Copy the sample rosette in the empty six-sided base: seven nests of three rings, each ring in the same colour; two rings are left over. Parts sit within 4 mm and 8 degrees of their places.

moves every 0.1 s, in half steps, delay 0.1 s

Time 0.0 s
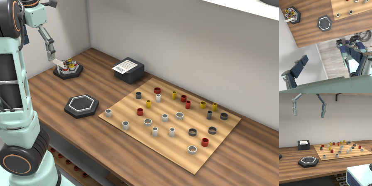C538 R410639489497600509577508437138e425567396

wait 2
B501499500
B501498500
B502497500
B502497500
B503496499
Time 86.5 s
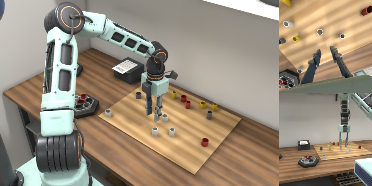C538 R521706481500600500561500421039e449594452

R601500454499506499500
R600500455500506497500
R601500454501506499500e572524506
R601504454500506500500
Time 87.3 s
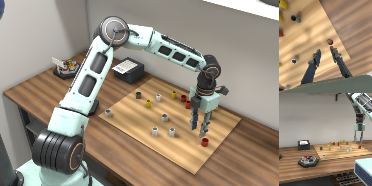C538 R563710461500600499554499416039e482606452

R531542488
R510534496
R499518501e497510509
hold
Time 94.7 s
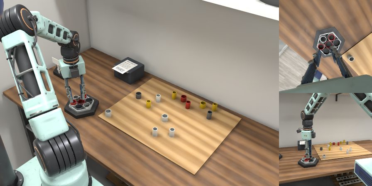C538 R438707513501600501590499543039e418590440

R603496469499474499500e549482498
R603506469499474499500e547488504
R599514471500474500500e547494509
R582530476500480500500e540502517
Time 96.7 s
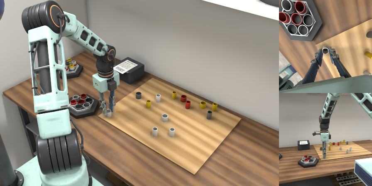C538 R467717503501600500576500565026e433590446

R494454500500490500500
R482438504500478500500
R468438507500470500500
R452450509500466500500
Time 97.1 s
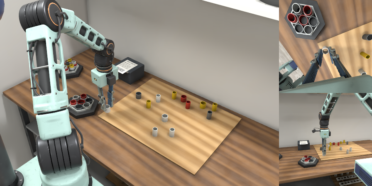C538 R464707504501600501568499574026e433584439

R442468511500464500500
R438484512499464499500e479498490
R435492512500464500500e477502495
R432500512500464500500
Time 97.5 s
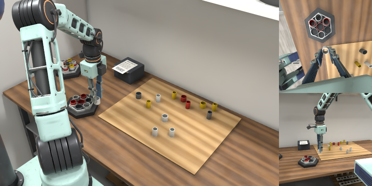C538 R452701506501600500546499589026e429583436

R431504514500466500500
R434514514500470500500
R442522511501474501500
R462526508500482503500
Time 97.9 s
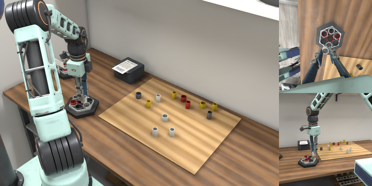C538 R438703509502600500523499597026e425585437

R480524503500490503500
R496516501
R500506500
hold
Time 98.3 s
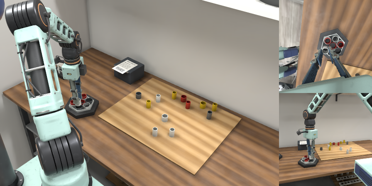C538 R434707510500600500516499599026e425586439

hold
R500504500
R501510499
R501512499
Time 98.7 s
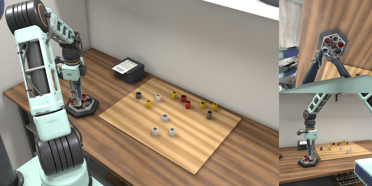C538 R434708510500600501516499599026e425587439

R500510500
R500510500
R500512500
R501514501
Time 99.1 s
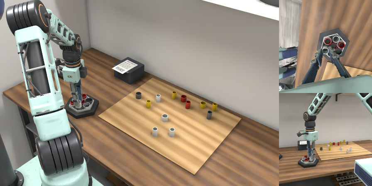C538 R434711510500600501517499599026e425588440

R500516503
R499514501501498499500
R499510499
R499506499500500500500
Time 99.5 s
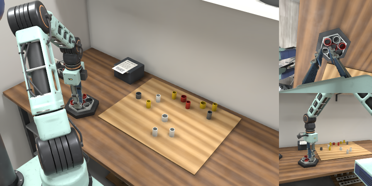C538 R434713510501600501516499599026e425589442

hold
hold
hold
R500500500500500500513
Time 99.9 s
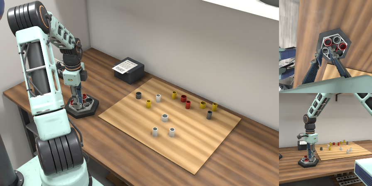C538 R434714510501600501516499599026e425589442

hold
hold
hold
hold
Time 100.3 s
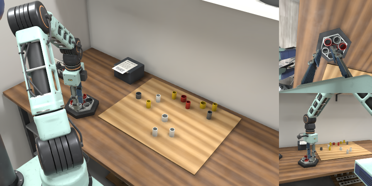C538 R434714510501600501516499599039e425589442

hold
R507480501500502500500
R520464503500506500500e503488486
R550464509500516500500
R578478515500524500500
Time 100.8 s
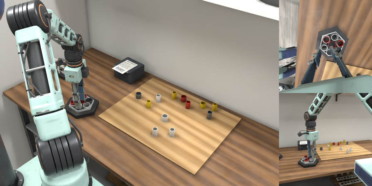C538 R439708511501600501522499598039e426587440

R596488516500532503500
R598494517500534503500
R598498517501536501500
R591500516501536501500
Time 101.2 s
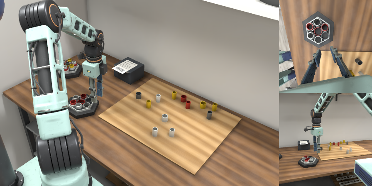C538 R460706515499600501545499589039e434589445

R586498515501536501500e526518525
R585500516500536500500
R578500515500536500500
R579500513503536500500
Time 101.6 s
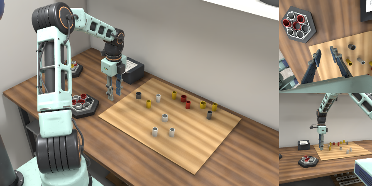C538 R478706518499600502568500573039e441593450

R577500513503536500500
R577500513501536501500
R577502513501536501500
R578500515503536500500
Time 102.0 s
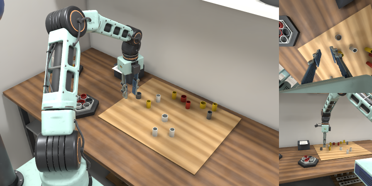C538 R495706520498600503585500552039e449598455

R575500515503534500500e530528521
R577500513503534500500e531530522
R579500513503536500500e537532519
R579500513503536500500
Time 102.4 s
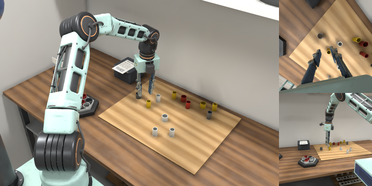C538 R512706523499600505596499527039e456605460

R581502515503536500500
R586502515501536499500
R591502516504536499500
R592504517504534499500
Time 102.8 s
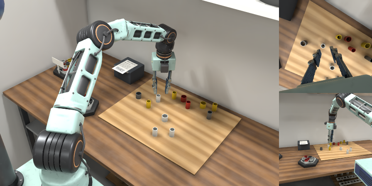C538 R531706526501600507600499500039e468614463

R596510516503534500500
R594520516503532500500
R577532513503526500500
R552540509503518497500
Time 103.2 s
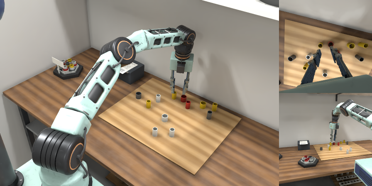C538 R550710529502600507597499477039e486630463

R527540507503510497500
R510532504
R501516501
hold
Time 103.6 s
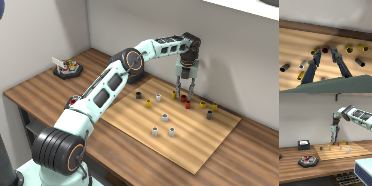C538 R554717530504600508596499473039e489636463

R499500501
hold
R500500500500502500483
hold
